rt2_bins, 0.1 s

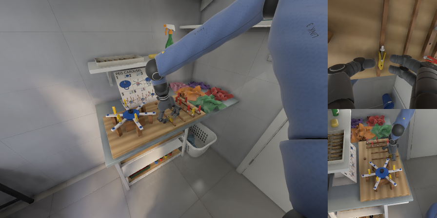R 686 -157 45, 11 -25 -96, 40 -87 28, 32, tips 0 -28 159, 15 26 160, -15 26 160. Base. Head -10 35. Camera 143 -19 516, 81 -14 -58, -17 -99 0

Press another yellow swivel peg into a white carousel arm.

0 128 128 133 128 128 128 201 128 128 128 128 128 128 128 128 128 128 128 128 128 128
